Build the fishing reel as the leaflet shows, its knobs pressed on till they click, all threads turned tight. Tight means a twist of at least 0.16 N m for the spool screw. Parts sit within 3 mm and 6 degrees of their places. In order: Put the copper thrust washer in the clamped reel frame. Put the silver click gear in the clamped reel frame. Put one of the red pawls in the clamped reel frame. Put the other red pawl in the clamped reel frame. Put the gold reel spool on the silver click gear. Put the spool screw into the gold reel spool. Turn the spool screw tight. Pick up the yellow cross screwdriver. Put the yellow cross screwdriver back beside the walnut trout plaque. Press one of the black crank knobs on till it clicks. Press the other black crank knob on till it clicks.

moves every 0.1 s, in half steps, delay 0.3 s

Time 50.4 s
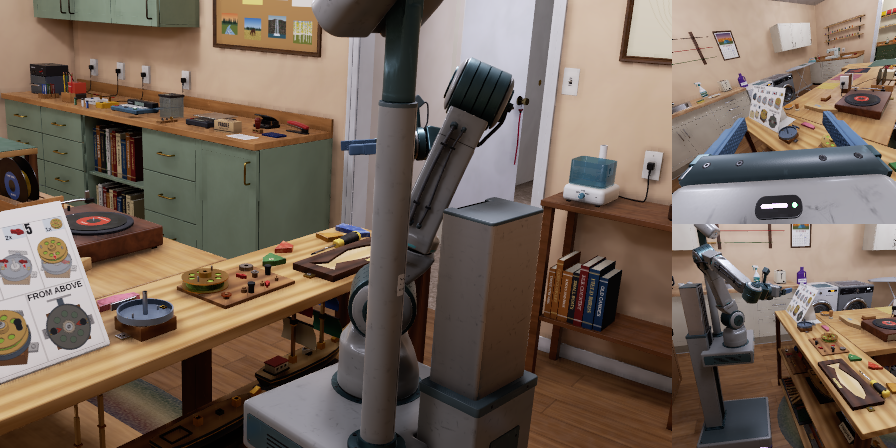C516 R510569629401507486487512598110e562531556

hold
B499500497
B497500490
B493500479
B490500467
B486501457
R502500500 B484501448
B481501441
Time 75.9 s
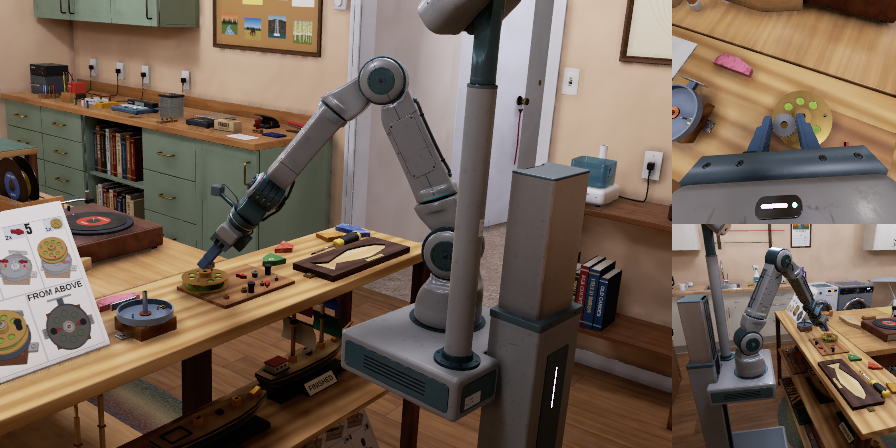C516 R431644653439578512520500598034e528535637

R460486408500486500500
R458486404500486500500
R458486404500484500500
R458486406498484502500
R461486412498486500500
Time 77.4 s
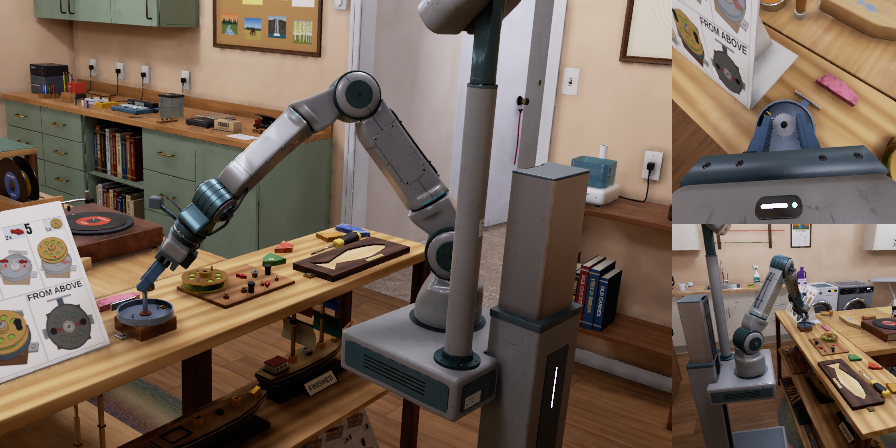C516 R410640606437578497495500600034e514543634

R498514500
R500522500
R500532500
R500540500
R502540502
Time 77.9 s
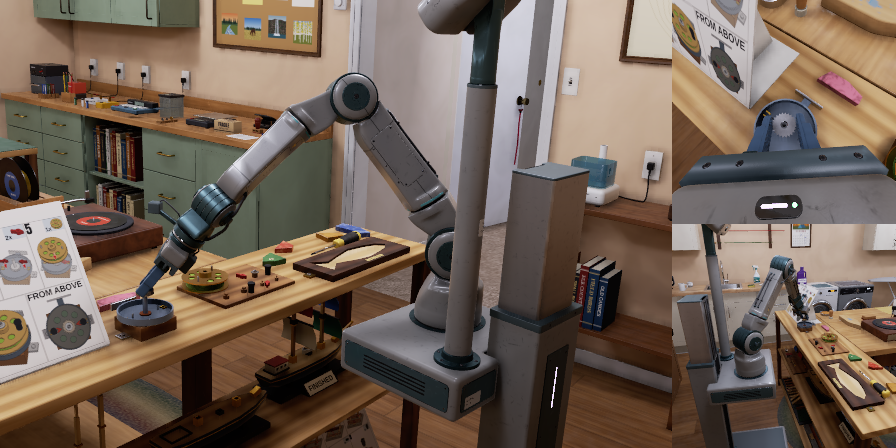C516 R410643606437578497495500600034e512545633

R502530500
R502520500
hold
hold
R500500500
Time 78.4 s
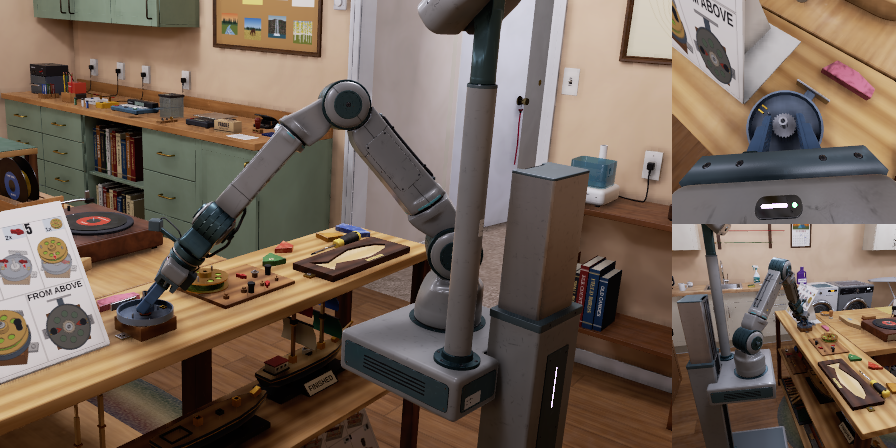C516 R410652606437578497495500600034e509547627

hold
R500500500500498500510
R502498500500498500508
hold
R500500500
Re500500496
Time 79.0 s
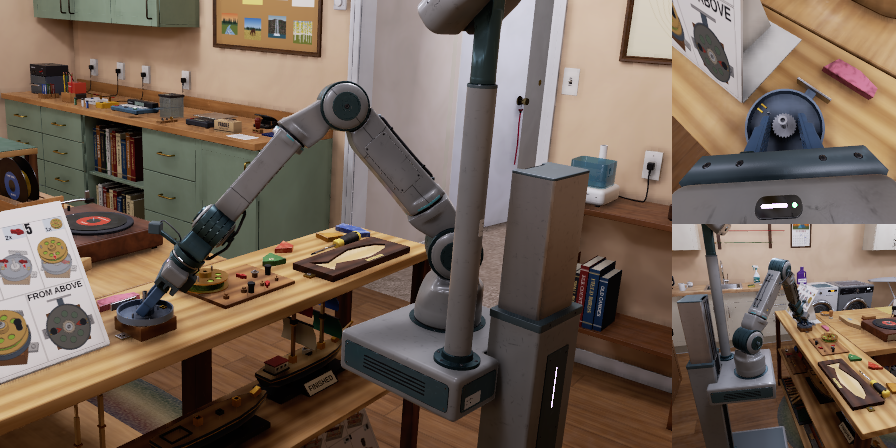C516 R410652606437578496494500600043e508547627

hold
hold
hold
R500478502
R502452502500502500500
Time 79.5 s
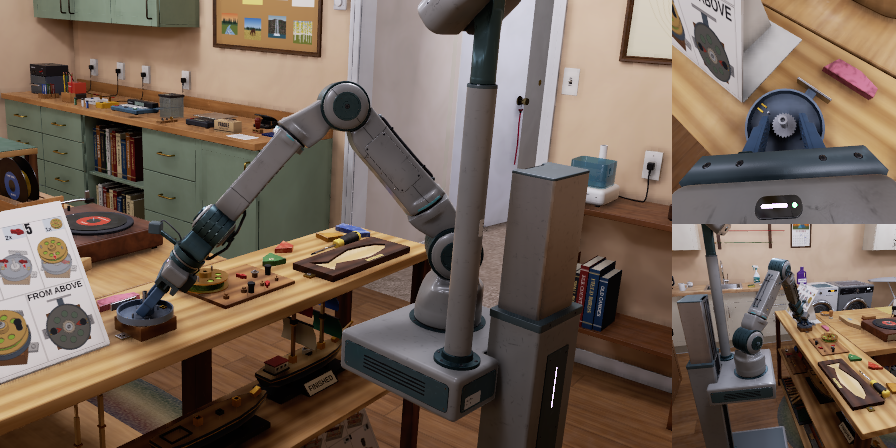C516 R410653606437578496494500600042e508547627

R511430511500508500500
R522430520500514500500
R533454533500524502500
R543484544500534504471
R546502548499538506500
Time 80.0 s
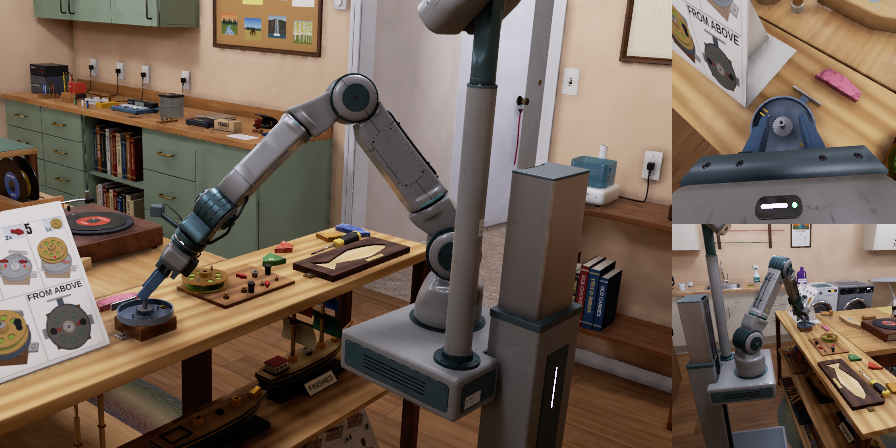C516 R412640608437578500500500600042e515542632

R548506550501536506500
R548508552502536504500
R548508550502538504500
R548508550502538504500
R548508548504538504500
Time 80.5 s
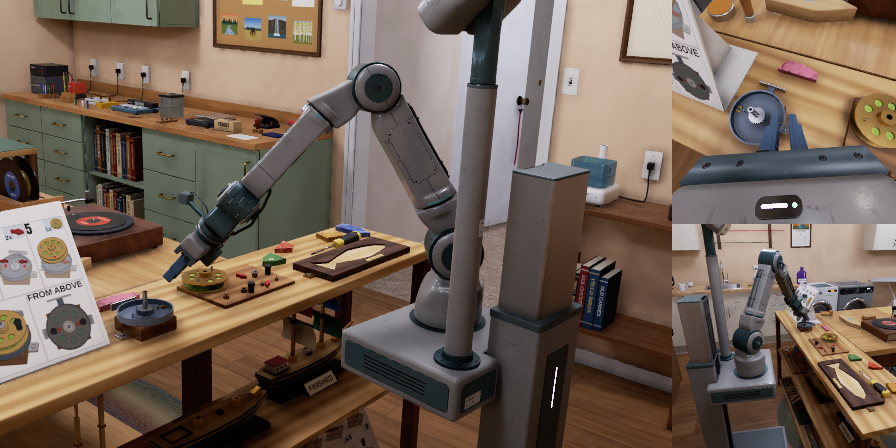C516 R424639620437575520531500595013e524537624

R548510550504538504500
R548510548504538504500
R548508548502536502500
R548508550502538502500
R550510552504538502500
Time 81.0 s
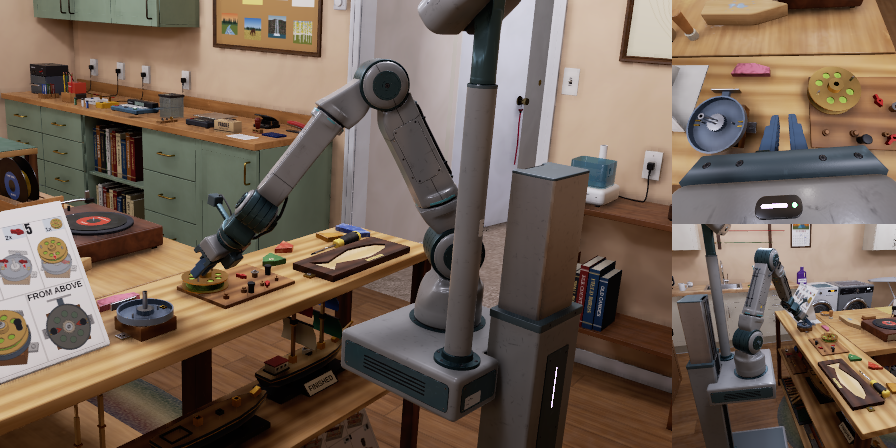C516 R437642633445572542561500579013e527535622

R548510550506536502500
R548508548504536502500
R548508548504538502500
R548508550504538502500
R548510550504538502500
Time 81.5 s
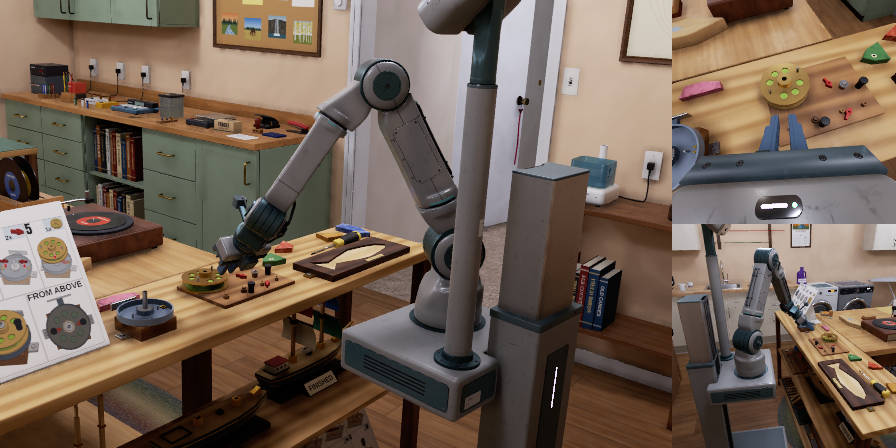C516 R449644646460569560584500555013e527535622

R550510550504538500500
R550512550506536501500
R546516548506534501500
R541518542504532500500
R528526528502524500500
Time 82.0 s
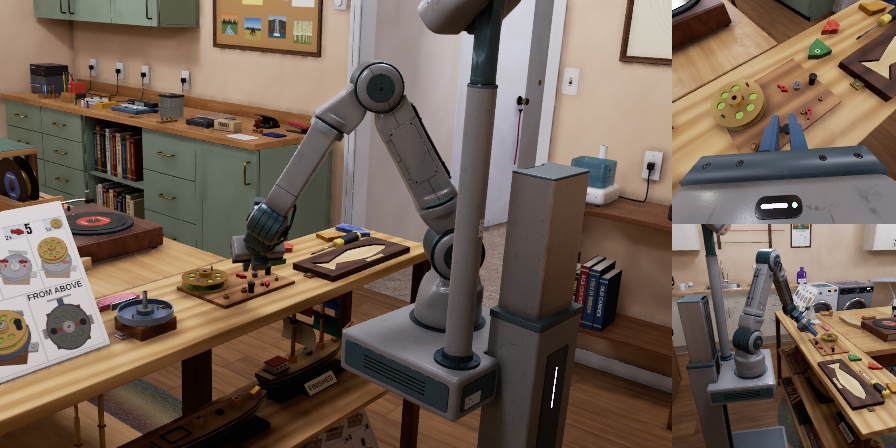C516 R462647660482566573597500523013e524537623

R517530517502512500500
R507522507
R502506502500502500500
R500500500
hold
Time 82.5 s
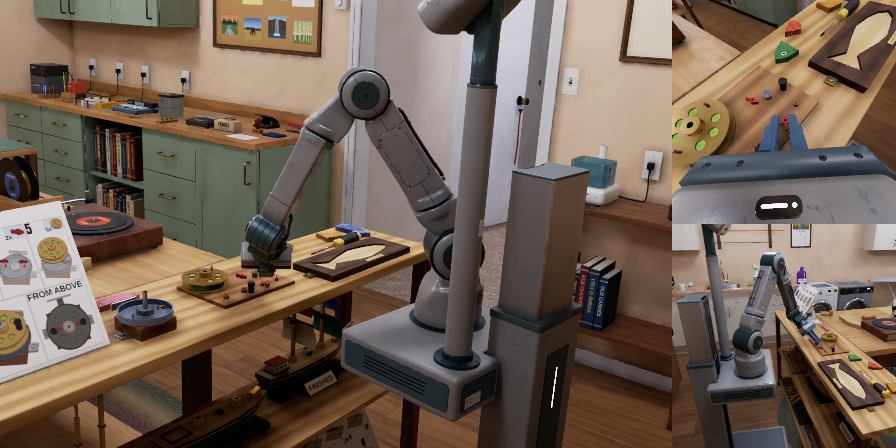C516 R469653666495564577600500506013e518540624

R500502500
R500514500e489508491
R502528502
R500532502
R500526502
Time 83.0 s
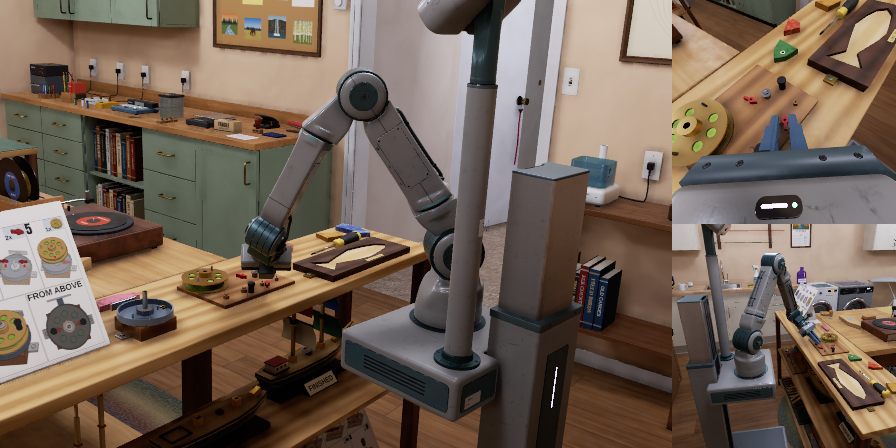C516 R469654667496564576600500505013e517541624

hold
R500504500
hold
R502500500500500500487
hold
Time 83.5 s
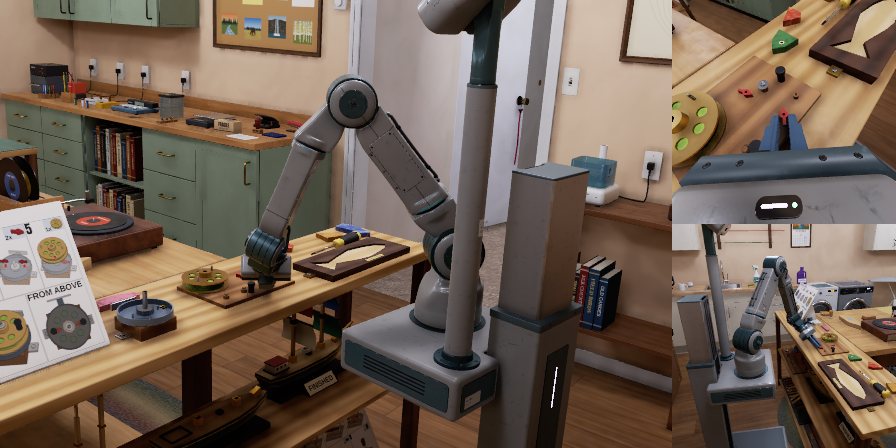C516 R469659667496564576600500505013e513544623

hold
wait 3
R509498507
R519498514
R523498516
R521500514
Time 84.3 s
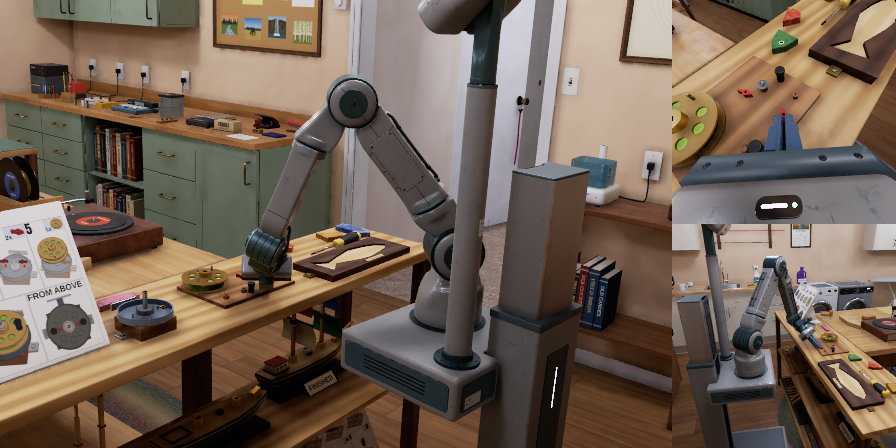C516 R470659667496564576600500505004e513544623

R513500509
R506500504500500500521
hold
hold
hold
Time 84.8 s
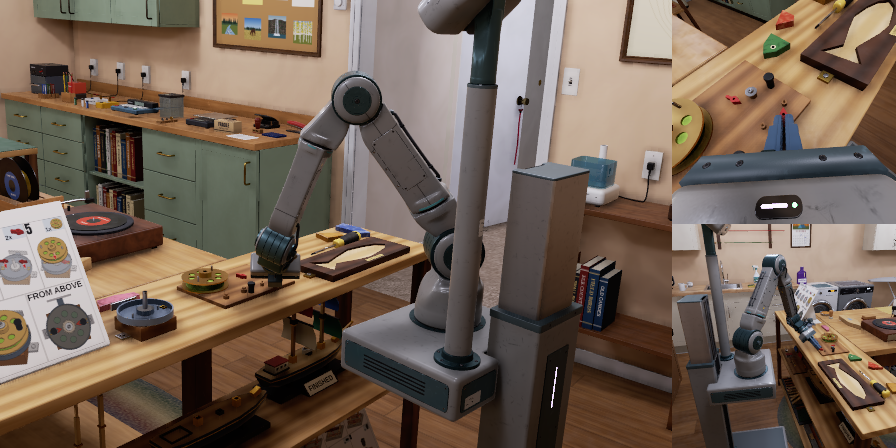C516 R474659670496564576600500505022e515542624

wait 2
R500500504492500499500
R499502510484500499500
R501502516476500498500
R501502516472500498500
R501502514474500498500
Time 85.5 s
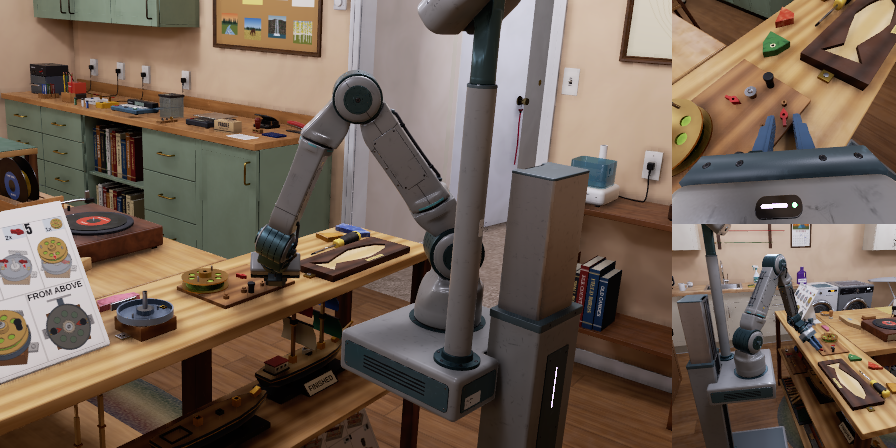C516 R474659671496568573600500505025e517541626

R499502510482500500500
hold
R498500500498500500500
hold
R500500500500500500485
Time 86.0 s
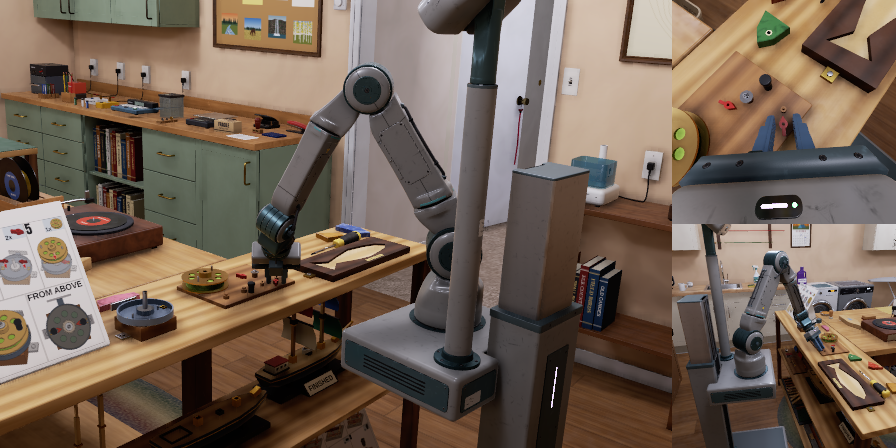C516 R474660674497580559600500505025e522538632

hold
hold
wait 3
R498480498500496500497
R493460491498490500507
R484458481498478500500
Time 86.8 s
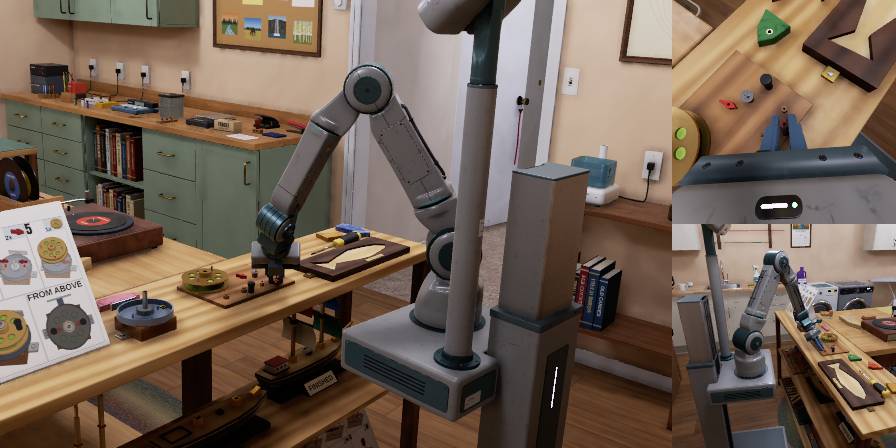C516 R474660674497580559600500505012e522538632

R472470470500468500500
R467478463500462500500
R467480463500460500500
R467484465500460500500
R467490465500460500500
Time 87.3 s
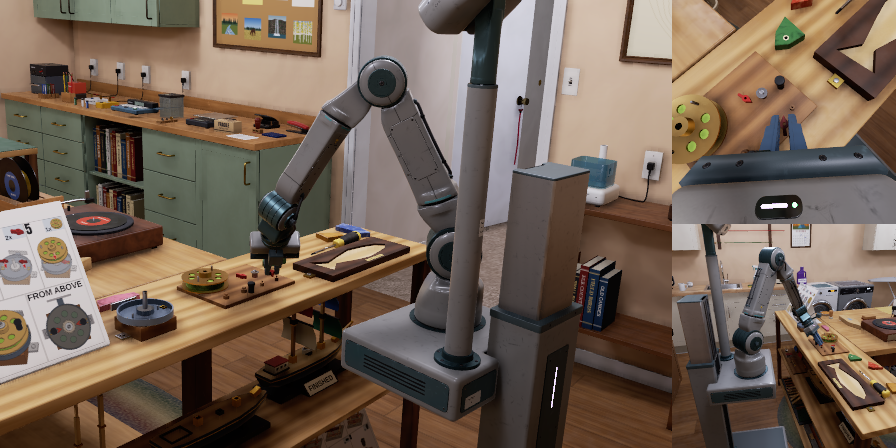C516 R469652669486581557597500523012e530534631

R467494465500462500500
R467496463500462500500
R465498463500460500500
R467498463500460500500
R467498465500460502500
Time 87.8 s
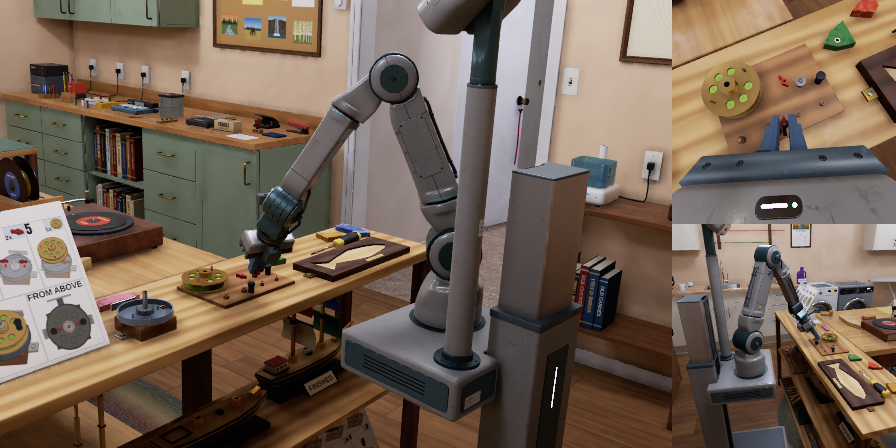C516 R461649660467581549583500556012e534532630

R467496465500460502500
R467496465498462500500
R467496463498462500500
R467498463500460500500
R467498465500460500500
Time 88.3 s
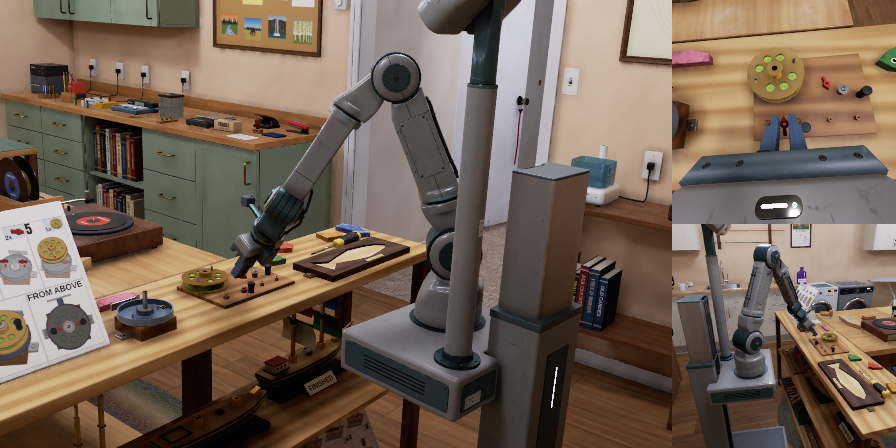C516 R451648650451580534557500582012e534532630

R467496465500460500500
R467496463500460500500
R465496463500462500500
R465496465500462500500
R467496465498460500500
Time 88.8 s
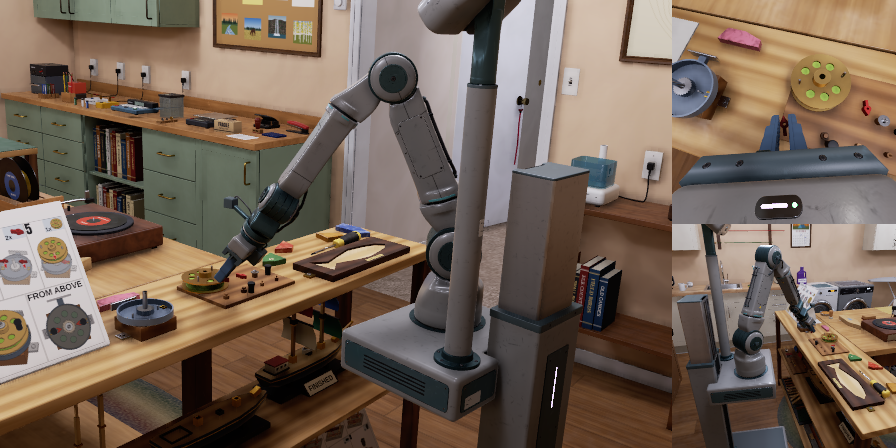C516 R443648640443581515524500597012e532533632

R467496465498460500500
R467494463500462502500
R465496461500462502500
R465496465500460500500
R467498465500460500500e471518512
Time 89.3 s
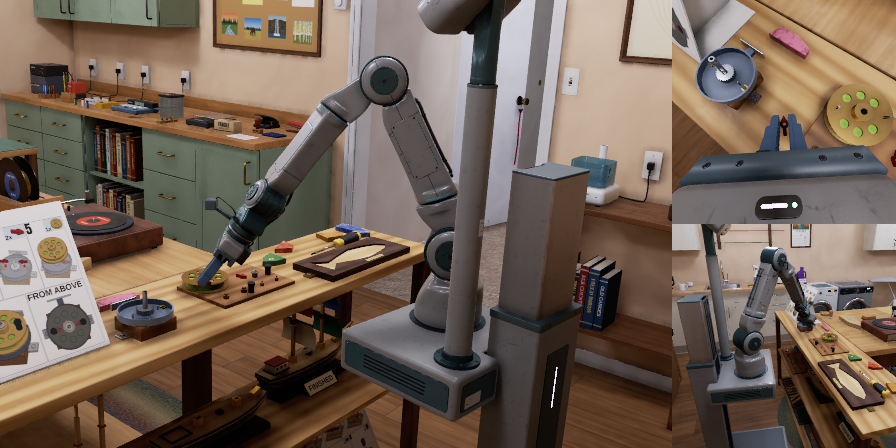C516 R434647631442581493489500599012e527535637

R467496463500460500500e471520516
R467496465498462500500
R467496463498462500500
R467498461500460500500
R467498463500462500500
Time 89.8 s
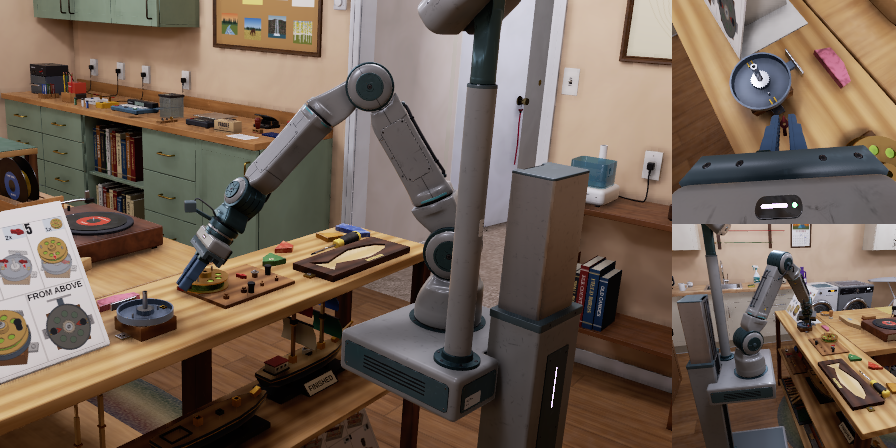C516 R425646621447581473454500589012e520540640

R471500467500466500500
R478510478500474500500
R487518487500484500500
R495514494
R498504498500498502500
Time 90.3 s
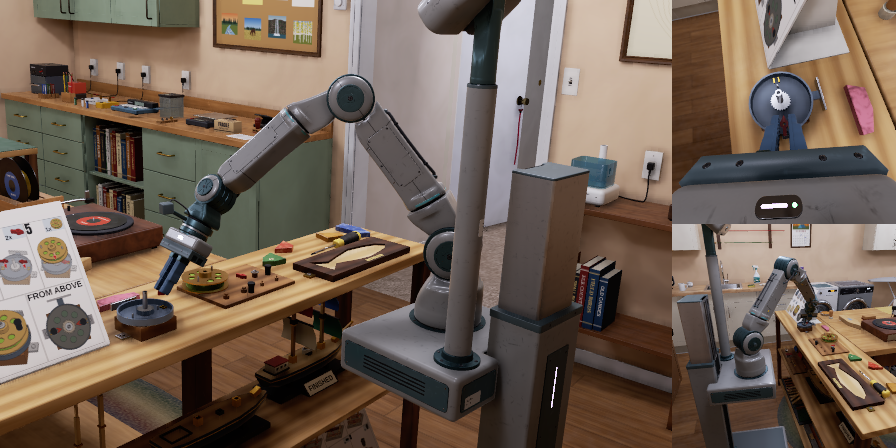C516 R417646612459581457428500569012e511547641

hold
hold
R502508500500500498500
R504516500
R502518502500500498500
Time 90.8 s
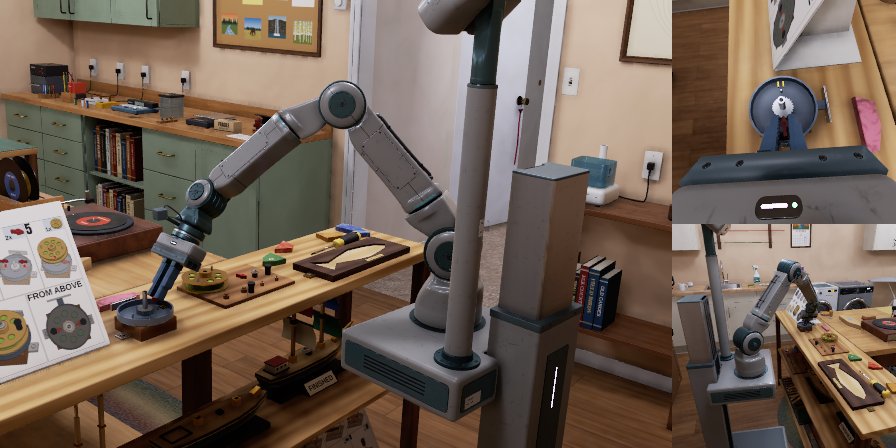C516 R415648611461581455424500565012e509549642

R502516502
R500516500
R500516500
R500510500
hold
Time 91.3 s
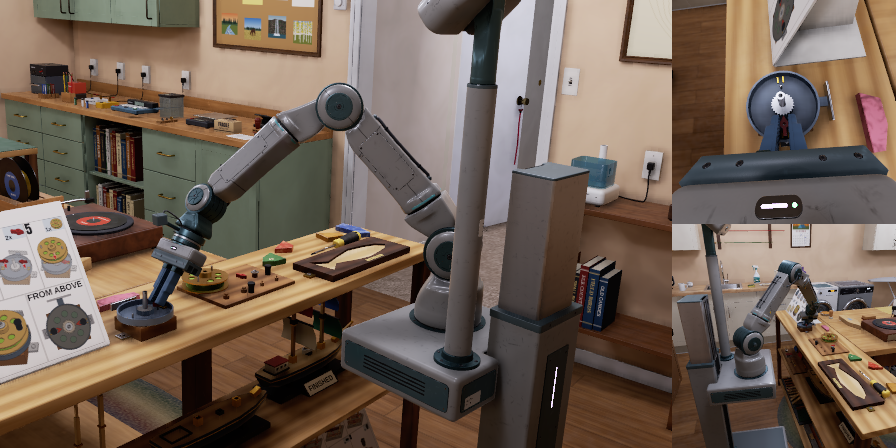C516 R416652611462581455424501565012e507551642

hold
R502500500500500500510
R502500500500500500506
hold
hold
